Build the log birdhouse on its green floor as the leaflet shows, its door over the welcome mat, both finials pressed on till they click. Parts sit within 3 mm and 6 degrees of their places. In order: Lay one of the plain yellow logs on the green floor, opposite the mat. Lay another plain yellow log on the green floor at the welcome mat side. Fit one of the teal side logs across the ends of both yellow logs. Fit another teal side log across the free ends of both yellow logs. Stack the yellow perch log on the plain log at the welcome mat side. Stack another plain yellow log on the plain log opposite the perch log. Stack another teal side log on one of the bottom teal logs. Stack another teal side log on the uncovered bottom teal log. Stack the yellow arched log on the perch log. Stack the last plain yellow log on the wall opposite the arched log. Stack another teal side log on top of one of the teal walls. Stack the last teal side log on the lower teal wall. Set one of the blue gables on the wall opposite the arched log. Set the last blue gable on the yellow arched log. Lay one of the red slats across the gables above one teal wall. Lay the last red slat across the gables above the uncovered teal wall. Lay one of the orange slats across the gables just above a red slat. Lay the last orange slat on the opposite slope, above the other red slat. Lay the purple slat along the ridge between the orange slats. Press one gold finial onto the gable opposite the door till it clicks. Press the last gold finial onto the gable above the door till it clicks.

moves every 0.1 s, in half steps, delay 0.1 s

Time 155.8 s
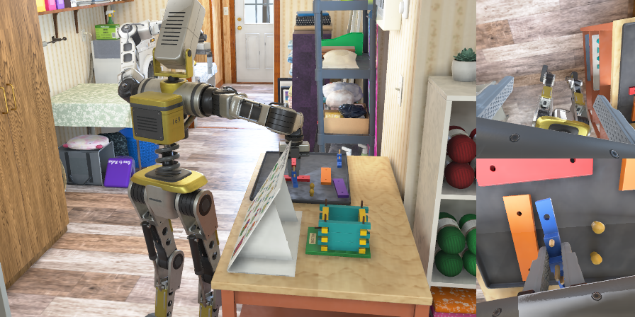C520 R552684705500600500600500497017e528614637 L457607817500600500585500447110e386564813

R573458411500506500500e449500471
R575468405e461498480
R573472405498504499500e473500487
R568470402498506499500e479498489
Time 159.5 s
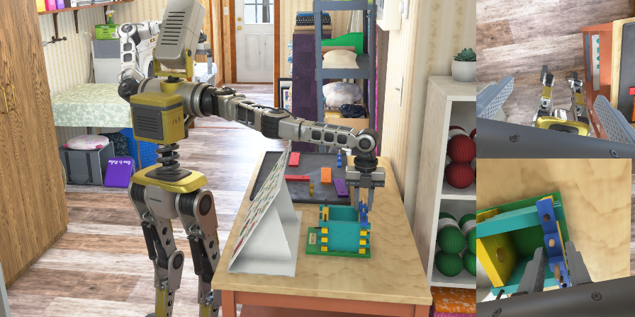C520 R591676602500600500598500482026e528617637 L457607817500600500585500447110e386564813

R500488500
R500464500
R503444514500502500500
R508436540500506500500
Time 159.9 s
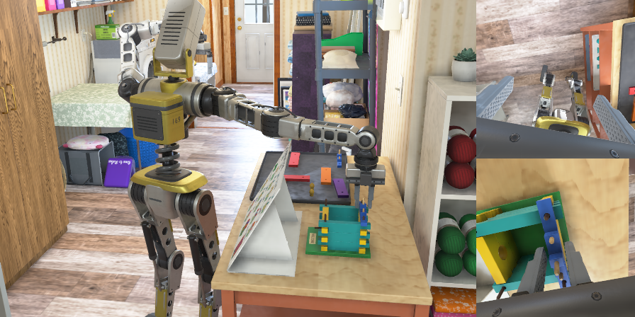C520 R591671602500600500598500482026e527613636 L457607817500600500585500447110e386564813

R517446574500508500500e482480491
R525470603500510500500e490494494
R528490622500512500508
R530498627500512500500
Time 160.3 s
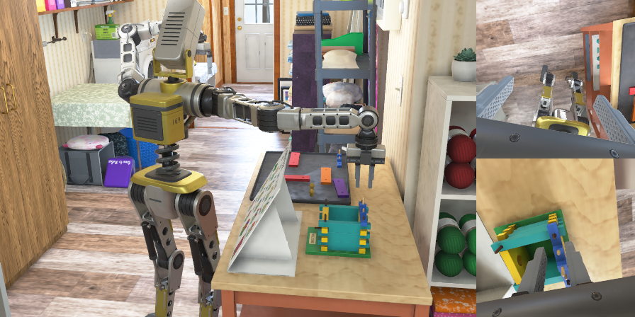C520 R595662619500600500597500475026e525611635 L457607817500600500585500447110e386564813

R528502628502510501500e521502513
R528508626502510501500e531506519
R529518624502512501500e540510525
R530532622500512500500e542506530
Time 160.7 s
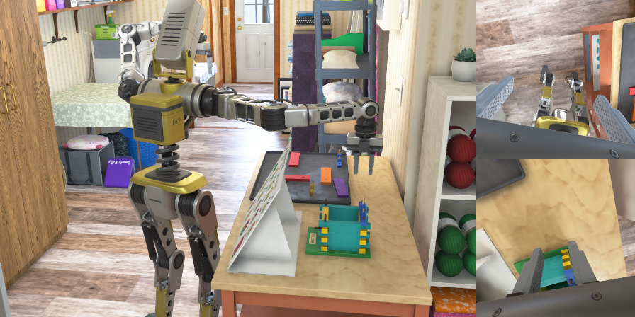C520 R601663646500600500595500468034e531611638 L457607817500600500585500447110e386564813

R529542620500512500500e548506537
R526548616500512500500e551510540
R526550616502512501500
R527552615503510499500
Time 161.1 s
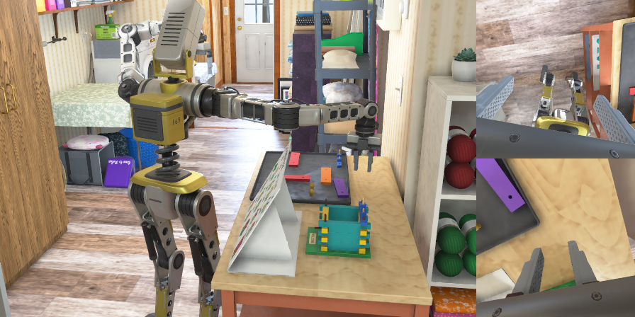C520 R607672672500600499591500459034e542613648 L457607817500600500585500447110e386564813

R527552615501510498500
R528546617500512500500
R524536609500510500500
R520522593501508498500
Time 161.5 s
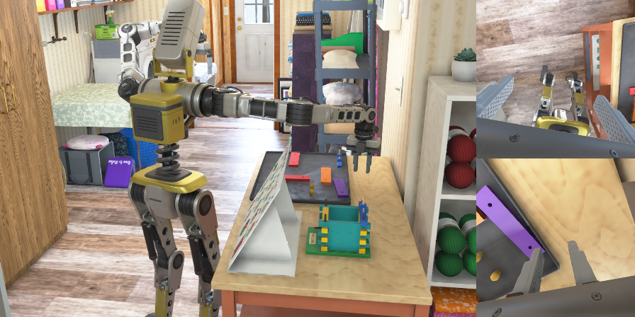C520 R613682697499600500588501452034e553615663 L457607817500600500585500447110e386564813

R517512570501506498500
R511504548500504500500
R506502528500502500500
hold
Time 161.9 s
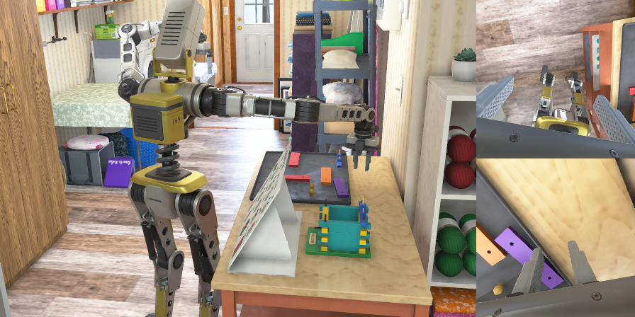C520 R616685710499600500586500448034e557616671 L457607817500600500585500447110e386564813

R502500501
hold
hold
B501500504
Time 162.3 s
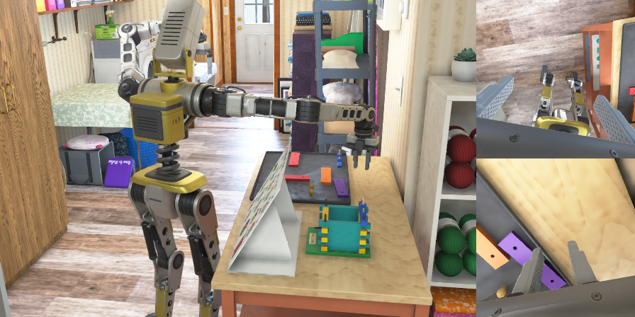C520 R616685711500600500586500448034e557616672 L457607817500600500585500447110e386564813

B503500516
B507500533
R500498504 B510500548
R500500506 L498502504 B513501560
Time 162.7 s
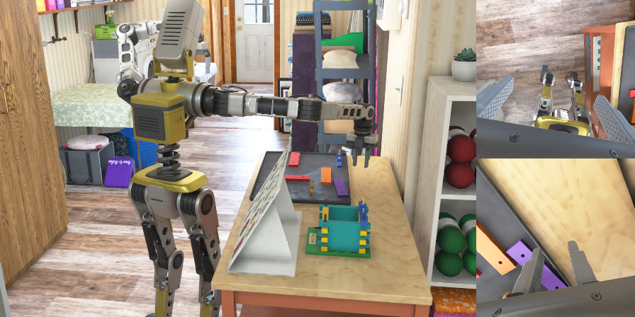C520 R617685724500600500589500454034e562616685 L452607819500600500588500453110e379564811

L497500501 B514501566
R499500502 B514501568
B513501564
B512501555
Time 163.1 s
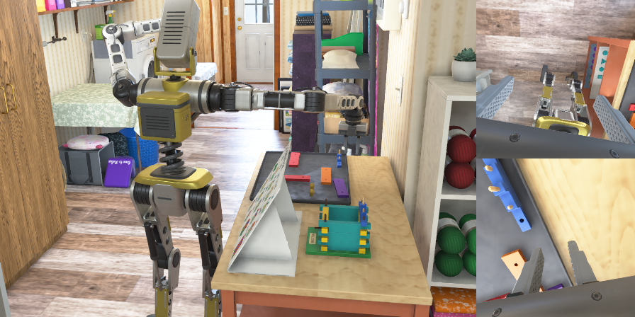C520 R615685766500600500596500472034e569616716 L434607826500600500596500471110e364564804

B509500542
R501500498 B505500526
R502500496 L503500499
R500498494
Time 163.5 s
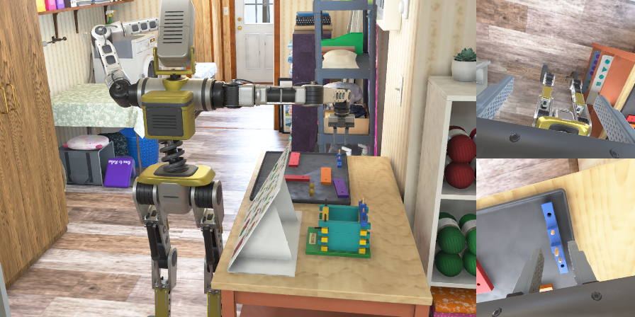C520 R610685788500600499599500483034e570616730 L424607829500600500598500481110e358564800

L503500499
hold
hold
hold
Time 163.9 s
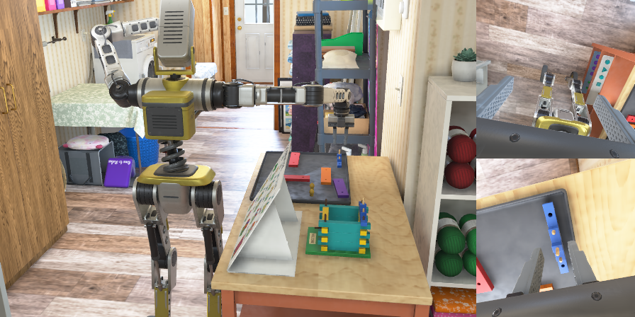C520 R610684787500600500598500483034e570616729 L424607829500600500598500481110e359564800

hold
R497530490
R494558483
R497560486
R500544496
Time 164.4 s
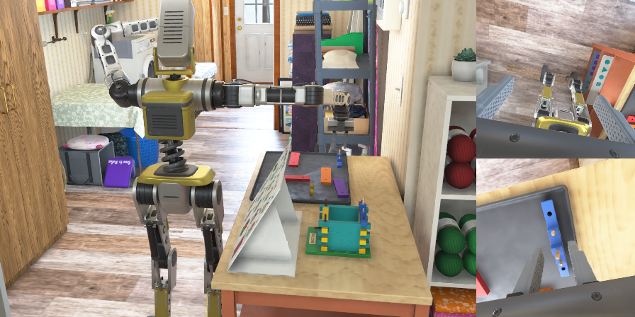C520 R610692785500600499598500482034e570617729 L424607828500600500598500481110e359564800

R500534500
R500528500
R500520500
R500512500
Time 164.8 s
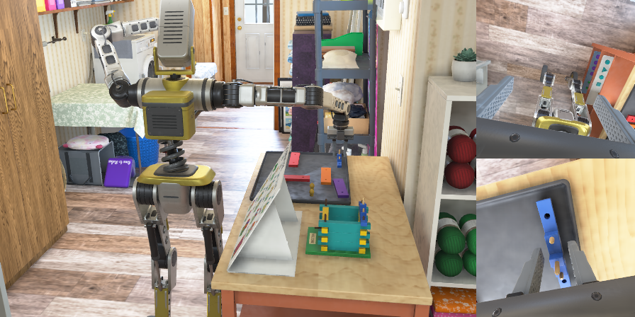C520 R610699785500600500598500483034e570619731 L424607828500600500598500481110e359564800

hold
hold
R500500500500500500466
hold
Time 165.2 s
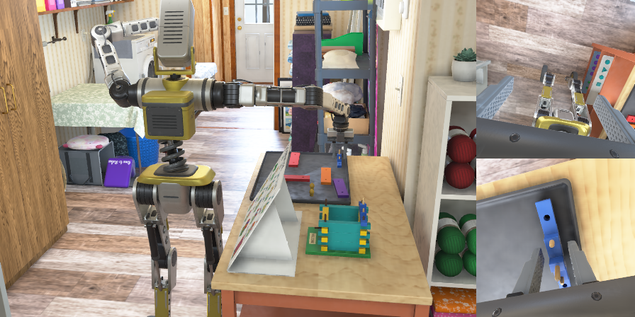C520 R610700785500600500598500483034e570619731 L424607828500600500598500481110e359564800

hold
hold
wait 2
R500478500500498500500
R499454497500496500500
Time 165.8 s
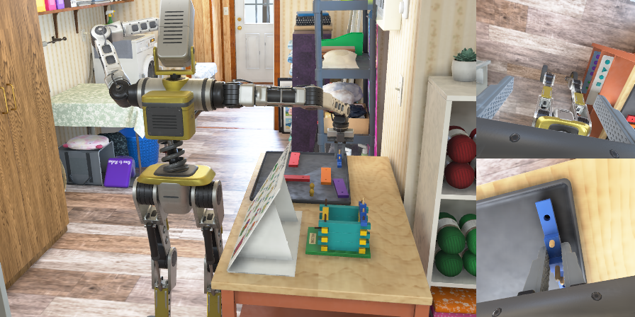C520 R610700785500600500599500483017e570618730 L424607829500600500598500481110e359564800

R500430485500490500500
R498418469500484500500
R498420441500480500500
R499430418500480500500
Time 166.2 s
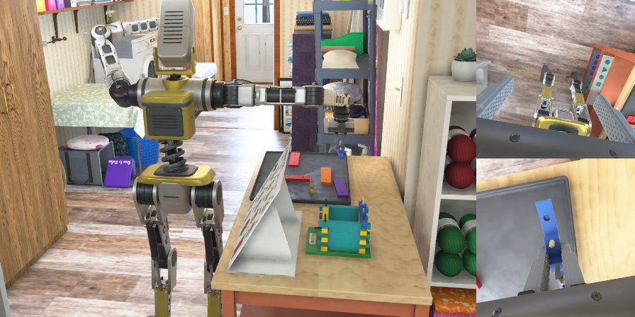C520 R610685780500600500600500492017e569614719 L424607829500600500598500481110e359564800

R498446400499478502500
R496458393499478502500e473494407
R497462391499478502500e465494412
R497462391500478500500e463492420
